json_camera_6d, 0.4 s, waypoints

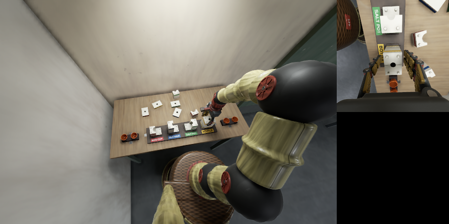R 292 56 852, 0 49 87, -17 -86 48, 71. Camera 1723, 0 -49 -87
{"arm": {"position": [0.292, 0.056, 0.852], "rotation": [-0.986, 0.150, -0.079, -0.169, -0.859, 0.483], "gripper": 0.071}}

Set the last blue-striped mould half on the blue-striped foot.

{"arm": {"position": [0.305, 0.007, 0.818], "rotation": [-0.961, 0.244, -0.129, -0.276, -0.839, 0.469], "gripper": 0.071}}
